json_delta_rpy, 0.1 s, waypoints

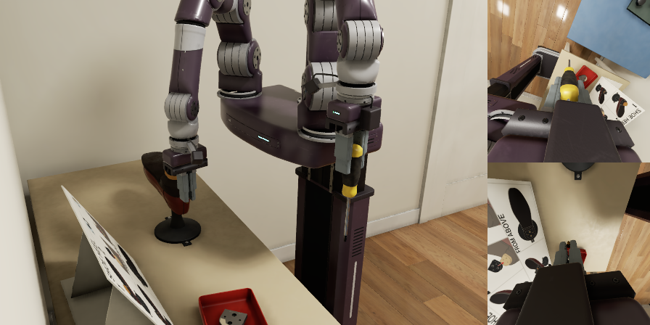R 334 14 230, 0 1 -100, -100 -6 0, 8. L 180 398 419, 0 0 -100, 99 14 0, 29. Base. Camera 798 1023 795, -48 -78 -40, -85 53 -1

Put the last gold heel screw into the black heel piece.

{"right": {"position": {"x": -21.2, "y": -82.7, "z": 21.3}, "rotation": {"roll": -1.0, "pitch": 0.3, "yaw": -2.2}, "grip": 0.00}, "left": {"position": {"x": -0.6, "y": -0.7, "z": 0.7}, "rotation": {"roll": 0.2, "pitch": -0.5, "yaw": -0.4}, "grip": 0.00}, "base": {"forward": 0.4, "left": 0.9, "turn_left": 0.0}}
